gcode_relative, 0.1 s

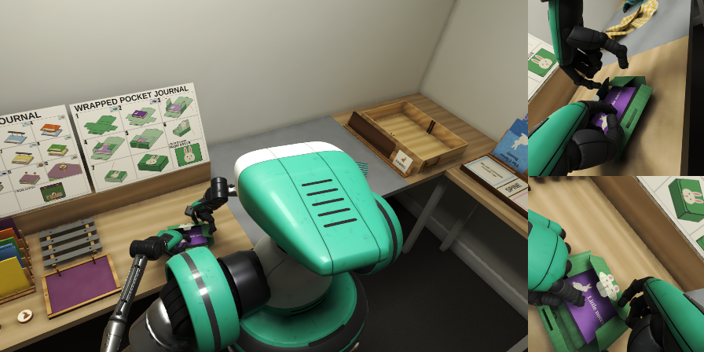R 463 24 60, -20 -6 -98, 94 27 -21, 41, tips 15 8 117, 15 86 118, 6 44 74, -10 41 66, -21 39 60. L 426 134 18, 9 -9 -99, -66 74 -13, 0, tips 33 -78 94, 29 -110 121, 5 -40 64, -10 -38 59, -22 -38 54. Base. Camera -315 336 1066, 61 -42 -67, -49 -87 10

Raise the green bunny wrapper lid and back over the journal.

T1 G91 G1 X15.5 Y-8.5 Z9.5 A0.0 B0.5 C2.5 S41.0
T2 M100 (thumb) -0.1 -1.3 -0.2
